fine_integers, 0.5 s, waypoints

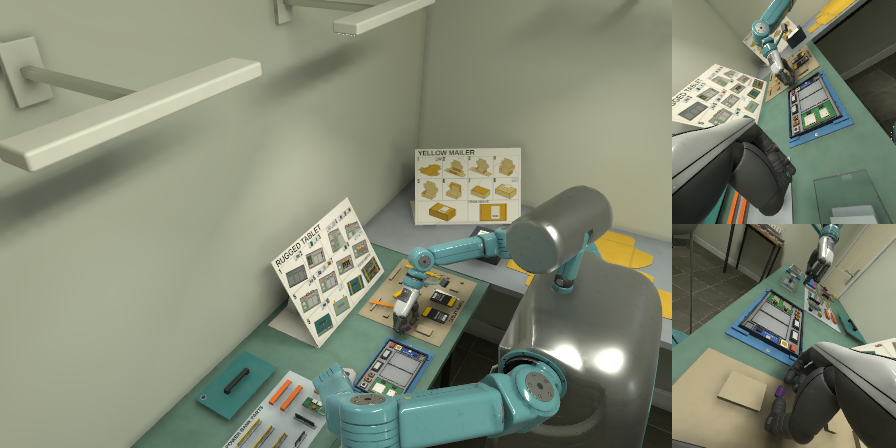R 468 -156 4, -13 -4 -99, 24 97 -7, 13, tips 17 27 106, 18 67 107, 7 44 74. L 457 219 71, 1 0 -100, -42 91 -1, 0, tips 21 -44 80, 17 -47 124, 6 -43 74. Base. Camera 14 922 1145, 46 -70 -55, -84 -54 -2
46776,-15559,395,-3674,-29920,770,1330,1703,2712,10629,1756,6691,10723,666,4393,7392,45698,21910,7148,-6789,30629,-70,0,2112,-4394,8025,1727,-4735,12435,586,-4320,7417,0,0,0

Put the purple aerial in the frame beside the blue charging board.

46756,-15419,273,-4000,-31054,1265,673,1703,3212,10629,1756,6292,10724,667,4324,7341,45718,21922,7131,-6793,30631,-65,0,2139,-4421,8054,1728,-4764,12432,584,-4320,7408,3,-1,0
